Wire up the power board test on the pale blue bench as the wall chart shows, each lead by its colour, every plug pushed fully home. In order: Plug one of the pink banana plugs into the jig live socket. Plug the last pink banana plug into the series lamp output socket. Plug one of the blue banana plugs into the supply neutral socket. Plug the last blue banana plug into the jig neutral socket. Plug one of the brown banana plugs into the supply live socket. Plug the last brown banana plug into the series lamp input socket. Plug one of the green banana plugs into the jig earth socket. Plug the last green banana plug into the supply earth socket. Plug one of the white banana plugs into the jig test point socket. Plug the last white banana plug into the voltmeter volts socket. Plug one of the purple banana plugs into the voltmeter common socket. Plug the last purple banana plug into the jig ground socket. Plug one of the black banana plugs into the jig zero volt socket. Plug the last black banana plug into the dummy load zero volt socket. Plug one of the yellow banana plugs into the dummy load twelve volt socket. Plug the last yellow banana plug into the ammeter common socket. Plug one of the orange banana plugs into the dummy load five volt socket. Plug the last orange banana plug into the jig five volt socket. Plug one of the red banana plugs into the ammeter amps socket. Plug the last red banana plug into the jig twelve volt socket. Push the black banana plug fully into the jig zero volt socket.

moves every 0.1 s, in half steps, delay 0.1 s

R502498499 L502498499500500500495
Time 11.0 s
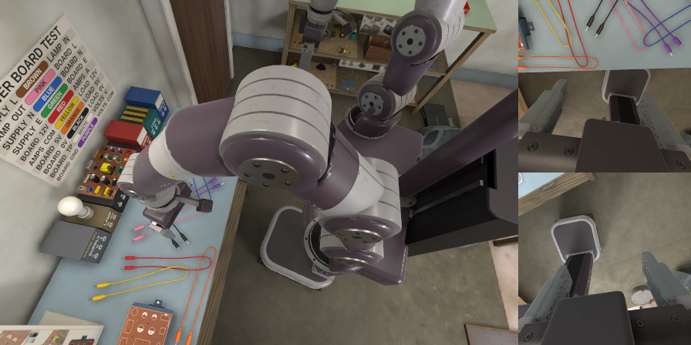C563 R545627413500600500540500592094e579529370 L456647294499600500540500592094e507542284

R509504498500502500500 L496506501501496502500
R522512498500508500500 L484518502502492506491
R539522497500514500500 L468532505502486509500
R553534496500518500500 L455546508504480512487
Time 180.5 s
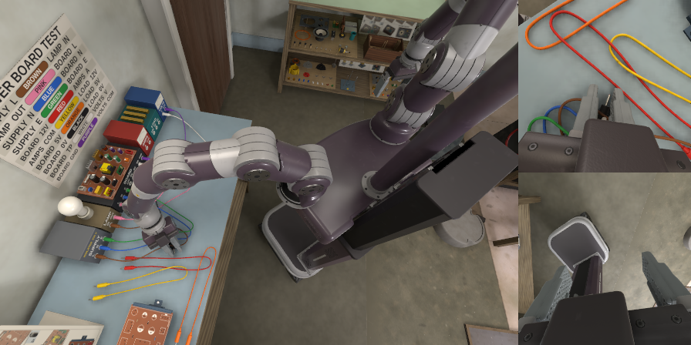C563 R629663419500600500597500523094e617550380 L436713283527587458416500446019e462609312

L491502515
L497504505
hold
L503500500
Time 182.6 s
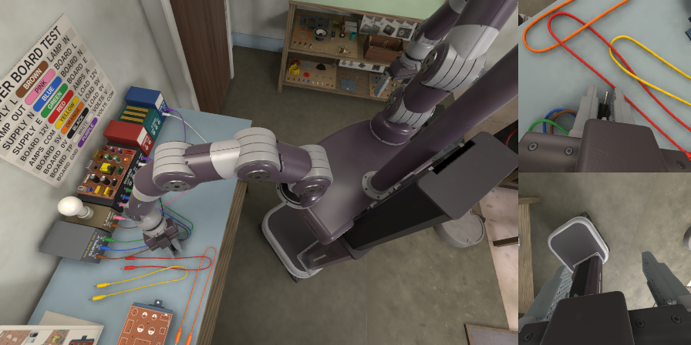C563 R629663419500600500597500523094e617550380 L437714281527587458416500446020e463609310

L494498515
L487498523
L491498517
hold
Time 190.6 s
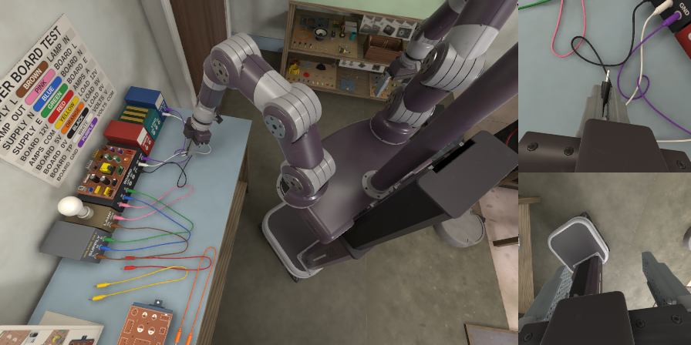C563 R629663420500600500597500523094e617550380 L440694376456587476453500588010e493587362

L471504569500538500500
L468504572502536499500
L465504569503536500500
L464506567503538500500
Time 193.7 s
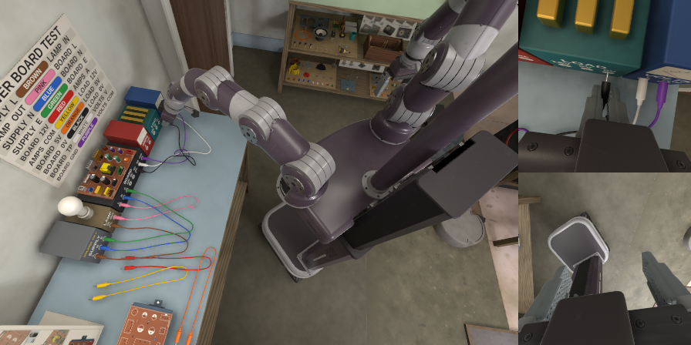C563 R630663419500600500597500523094e617550379 L407707413451587509519501598010e477615371

L487496503
L487496503
L484496502
L482496504
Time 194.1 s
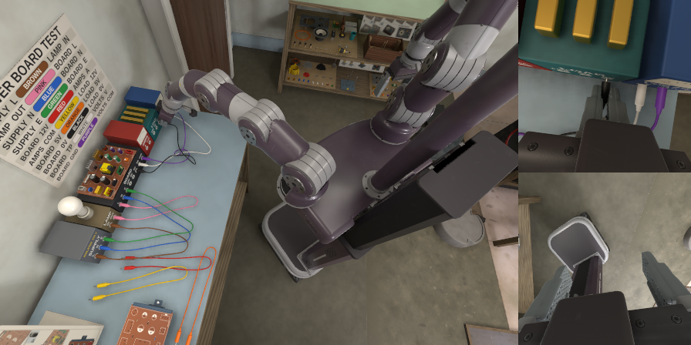C563 R630663419500600500597500523094e617550380 L405707413452587509519501598010e476617371

L484498502
L493498501
L497498500
L500498500
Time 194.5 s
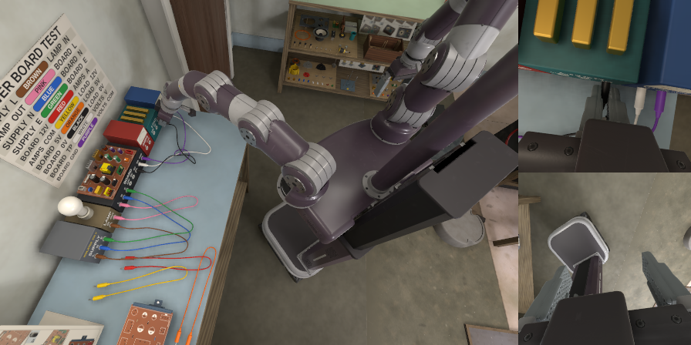C563 R630663420500600500597500523094e617550380 L405707413451587509519501598010e476618370

hold
hold
hold
L499498498501500502514
L502496499501500502508
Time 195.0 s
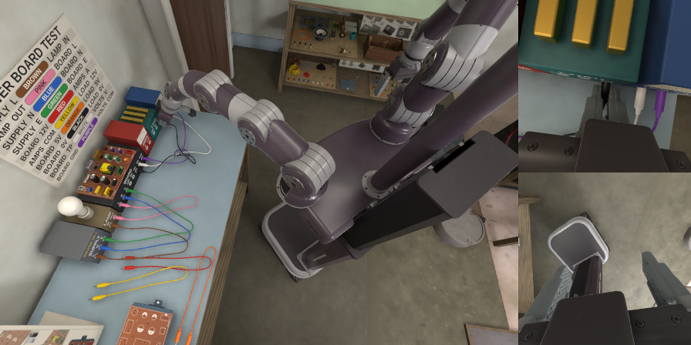C563 R629663420500600500597500523094e617550380 L405707413451586510519500598023e476617370

L508482497
L514466492
L514458469499502493500
L510464441499504486500
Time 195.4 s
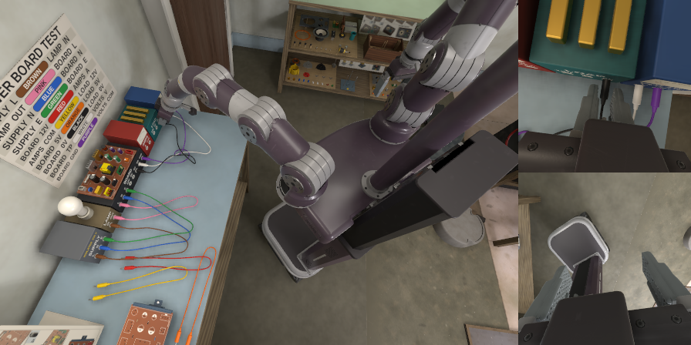C563 R629663420500600500597500523094e617550379 L407701411452587510520500598018e477609369

L499478419502504486500
L491494402504502486504
L489500399513502490500
L487500400518500496500
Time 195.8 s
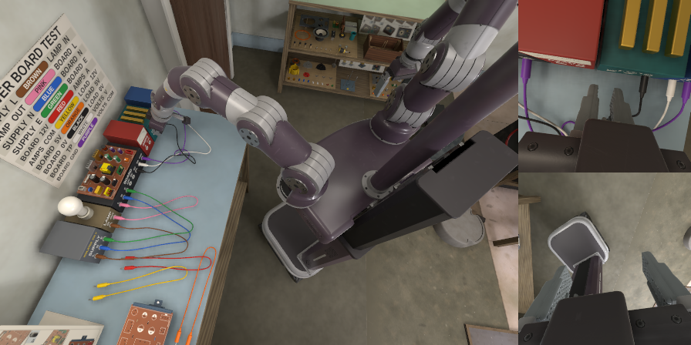C563 R629663419500600500597500523094e617550380 L405699389460590517522491597018e472599356

L484498396511494501500
L484498393502490506505
L485498394497488505500
L485500394495488504497
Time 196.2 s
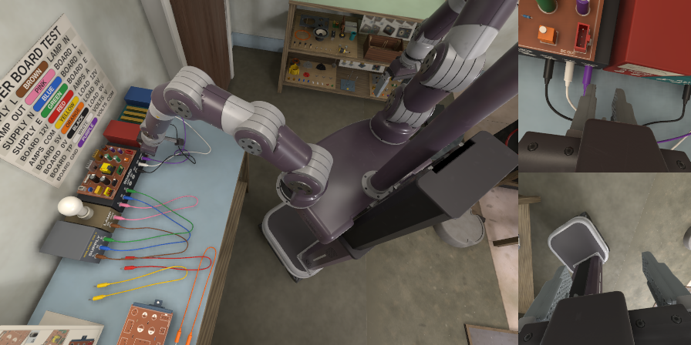C563 R629663419500600500597500523094e617550380 L402699368456588517516490598023e468594343

L482498394496488501500
L483498391496488501500
L484498390494490502500
L484498390494490502500
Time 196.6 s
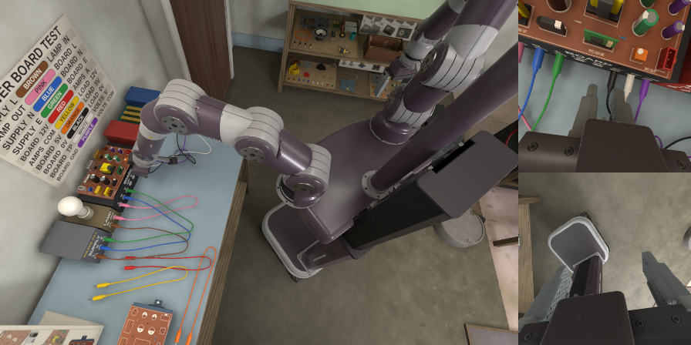C563 R629663419500600500597500523094e617550380 L398699345454588509508494599020e466592332

L484498390494490502500
L484500390494490505500
L486500389494490505500
L486498389494490505504
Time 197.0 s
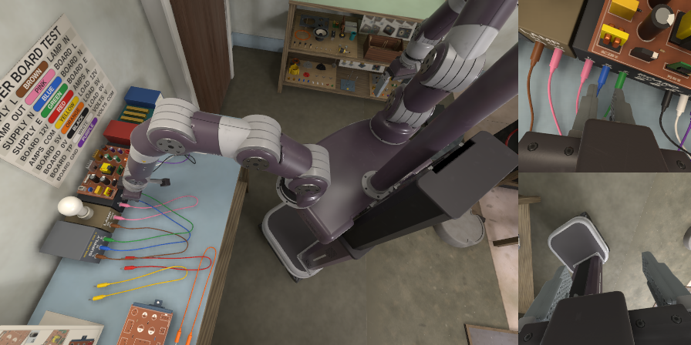C563 R629663419500600500597500523094e617550380 L393699319451587501499499600020e464593320

L485498387494490505500
L486498389494490505497
L486498389494488502500
L487498390494488499500
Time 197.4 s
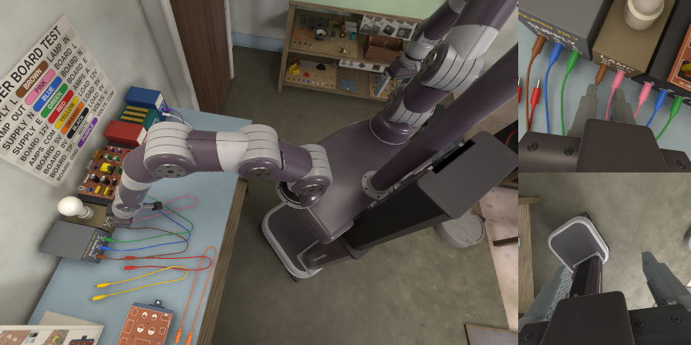C563 R629663419500600500597500523094e617550380 L390699296450586493491503600022e464596309

L487498390496490498500
L487500390496488498500
L485500392496488498500
L488504397498490497500
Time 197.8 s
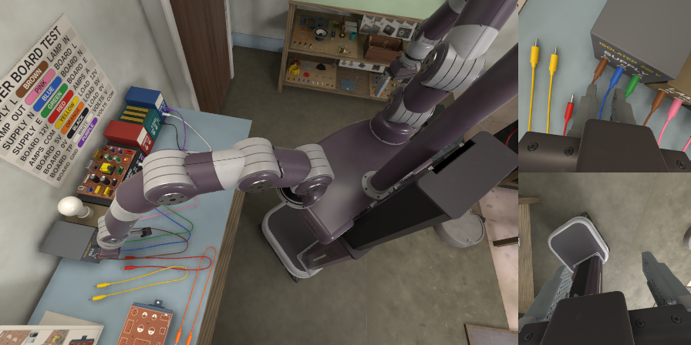C563 R629663419500600500597500523094e617550380 L386700272452587487483506598022e463602297

L488510407502494499500
L489514425507500502500
L492512448508504504500
L495508468507506505500
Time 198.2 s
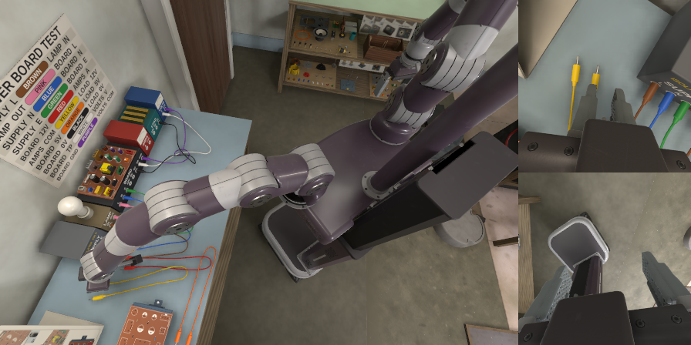C563 R629663419500600500597500523094e617550380 L384703257452587491483500599022e464612286

L496504485
hold
hold
hold
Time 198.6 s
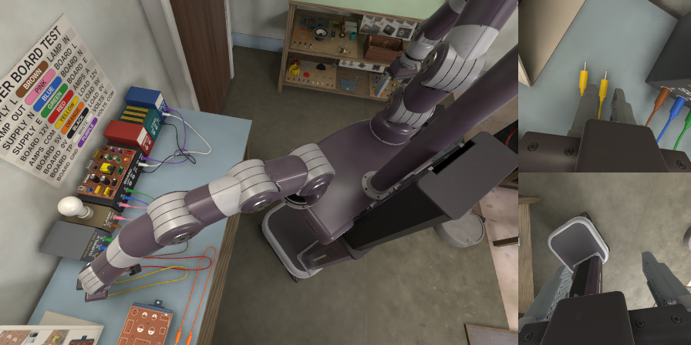C563 R629663419500600500597500523094e617551380 L384703255451587492484500599022e464614285

hold
hold
L502498503
L504498505
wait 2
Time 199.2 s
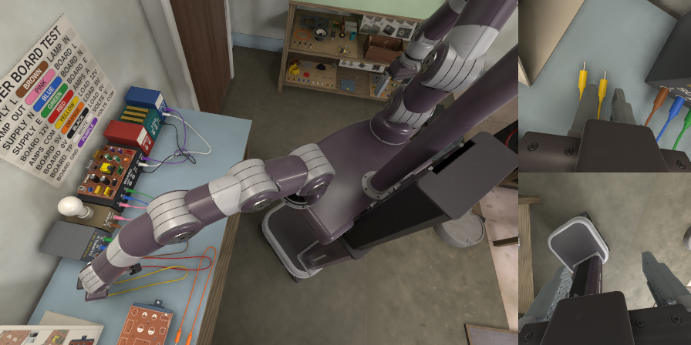C563 R629663419500600500597500523094e617550380 L384703256451587492484500599022e464614285

L503498500
hold
L500504500
L496514501
L492526499
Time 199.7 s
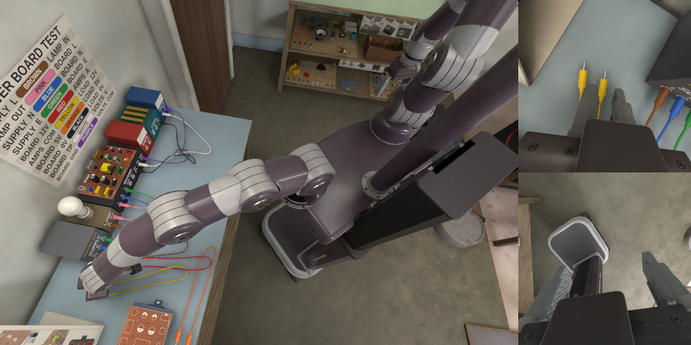C563 R629663419500600500597500523094e617550380 L383705256451587492484500599022e464616285

L492538499
L493536501
L497528500
L500518500
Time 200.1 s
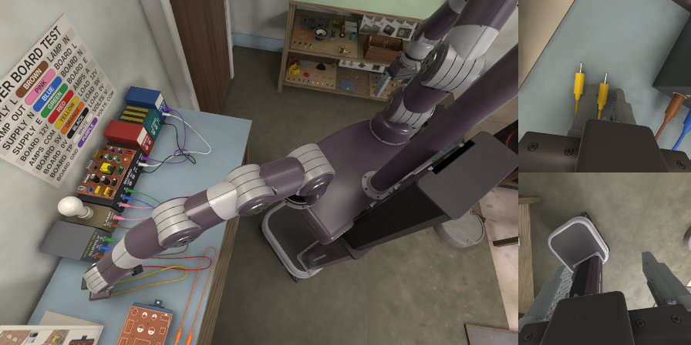C563 R629663419500600500597500523094e617550380 L382713255451587492484500599022e463625285

L503510500
hold
hold
hold
L501502502500500500478
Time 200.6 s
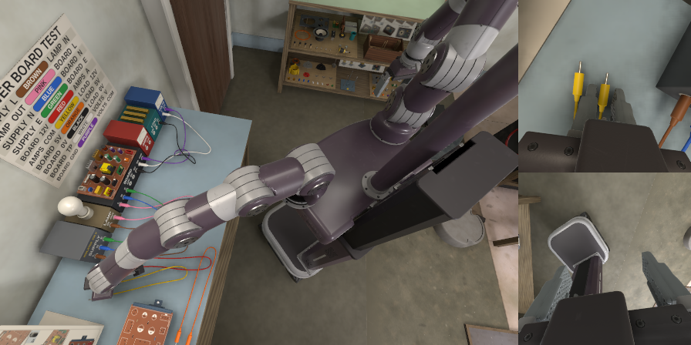C563 R629663419500600500597500523094e617550380 L382714255451587492484500599022e463626285

hold
hold
hold
L501498502
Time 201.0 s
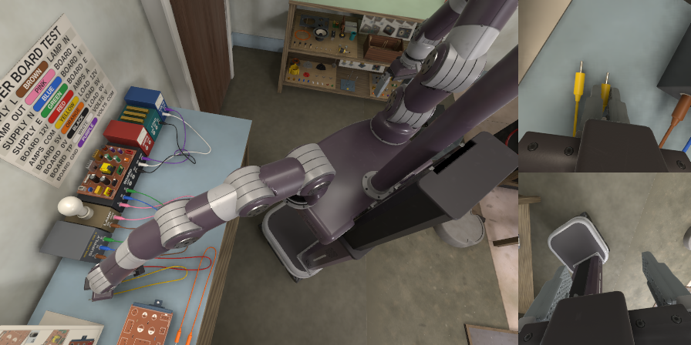C563 R629663419500600500597500523094e617550380 L382714255451587492484500599011e463626285

L501494502
L501492502
L501492502
hold
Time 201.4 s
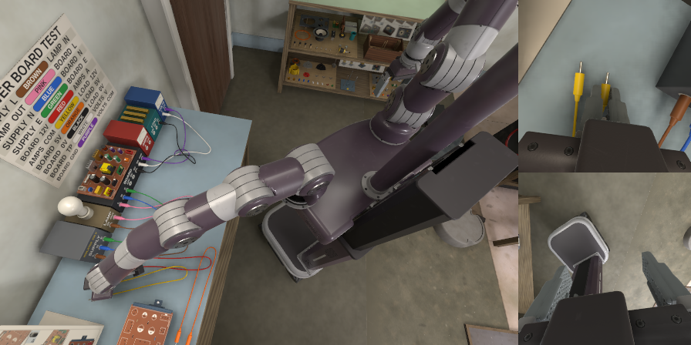C563 R629663419500600500597500523094e617551380 L382714255451587492484500599011e463625285

hold
hold
L513486510
L526474520
L545464534499498496500
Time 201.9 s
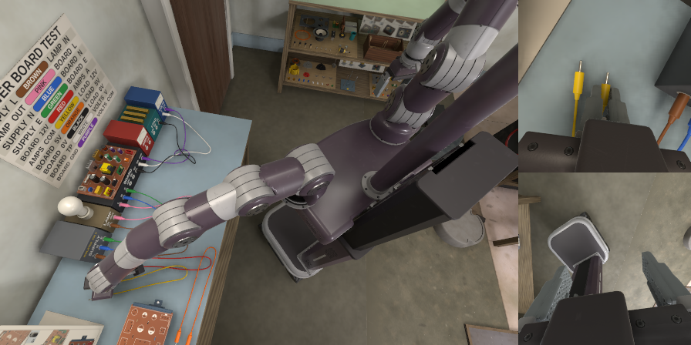C563 R629663419500600500597500523094e617550380 L384711257450586492484500599011e463619285

L559456545497498492500
L569452552497500490500
L575452556497500487500
L579452557497500487500
